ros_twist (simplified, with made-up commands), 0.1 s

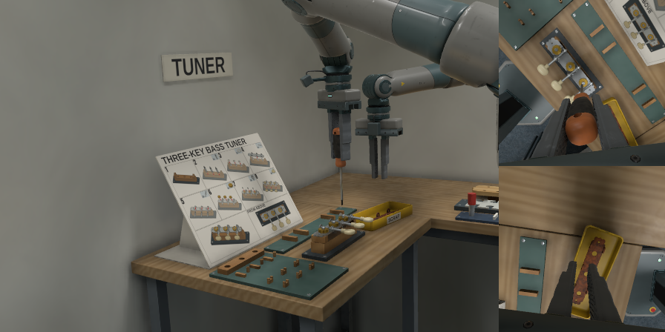R 475 -414 127, 0 0 -100, -99 14 0, 18. L 509 -162 231, -1 0 -100, 79 -62 -1, 33. Base. Camera 67 1153 475, 47 -86 -19, -88 -46 -6

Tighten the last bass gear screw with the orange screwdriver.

right_twist: {linear: {x: 0.000, y: 0.000, z: 0.000}, angular: {x: 0.00, y: 0.00, z: 0.00}}
right_gripper: {position: 0.018}
left_twist: {linear: {x: -0.001, y: -0.010, z: 0.003}, angular: {x: 0.01, y: -0.03, z: 0.78}}
left_gripper: {position: 0.023}
cmd_vel: {linear: {x: 0.000, y: 0.000}, angular: {z: 0.00}}
